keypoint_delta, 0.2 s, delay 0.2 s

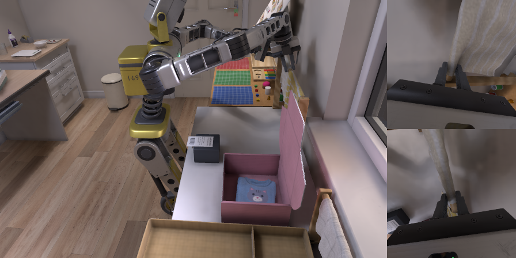R 387 471 1158, 30 95 -3, 95 -31 -12, 21. L 406 477 1365, 96 26 -12, -26 96 2, 21. Base. Camera 810, -3 55 83, 100 6 0

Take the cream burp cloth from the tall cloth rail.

R499497500504499501496501501 L496498501502494499499502499 B500500500
